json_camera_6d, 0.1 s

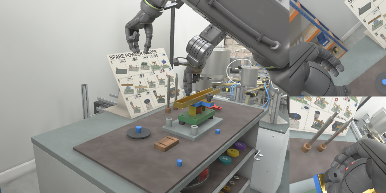R 172 -27 961, 1 94 35, 1 -35 94, 24, tips 12 21 104, 20 57 105, 5 58 105, -9 36 47, -18 35 43. L -12 -142 736, 0 96 29, 75 19 -64, 25, tips 13 -21 105, 20 -58 105, 5 -58 105, -8 -34 56, -18 -33 50. Base. Camera 397, 0 -96 -29
{"right": {"position": [0.172, -0.027, 0.961], "rotation": [-1.000, 0.004, 0.010, 0.008, -0.345, 0.938], "gripper": 0.024, "thumb": [0.012, 0.021, 0.104], "index": [0.020, 0.057, 0.105], "middle": [0.005, 0.058, 0.105], "ring": [-0.009, 0.036, 0.047], "little": [-0.018, 0.035, 0.043]}, "left": {"position": [-0.012, -0.142, 0.736], "rotation": [0.665, -0.216, 0.715, 0.747, 0.187, -0.638], "gripper": 0.025, "thumb": [0.013, -0.021, 0.105], "index": [0.020, -0.058, 0.105], "middle": [0.005, -0.058, 0.105], "ring": [-0.008, -0.034, 0.056], "little": [-0.018, -0.033, 0.050]}, "base": [0.000, 0.000, 0.000]}

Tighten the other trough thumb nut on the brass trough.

{"right": {"position": [0.172, -0.031, 0.960], "rotation": [-0.924, 0.118, -0.365, -0.383, -0.323, 0.865], "gripper": 0.029, "thumb": [0.012, 0.018, 0.104], "index": [0.020, 0.060, 0.105], "middle": [0.005, 0.061, 0.105], "ring": [-0.009, 0.036, 0.046], "little": [-0.018, 0.035, 0.043]}, "left": {"position": [-0.012, -0.142, 0.736], "rotation": [0.665, -0.215, 0.715, 0.747, 0.188, -0.638], "gripper": 0.025, "thumb": [0.013, -0.020, 0.104], "index": [0.020, -0.058, 0.105], "middle": [0.005, -0.058, 0.105], "ring": [-0.008, -0.034, 0.056], "little": [-0.018, -0.033, 0.051]}, "base": [0.000, 0.000, 0.000]}
